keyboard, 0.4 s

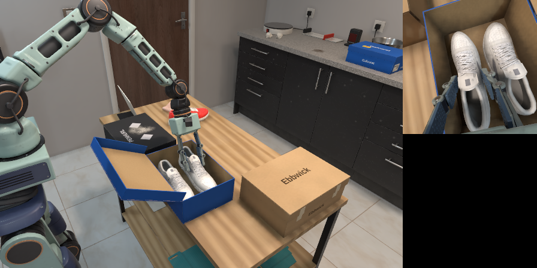R -15 676 865, 23 91 -36, -84 0 -54, 52. Base. Camera 762, 1 53 84, 100 -2 0

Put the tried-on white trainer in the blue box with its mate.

> f23 z11
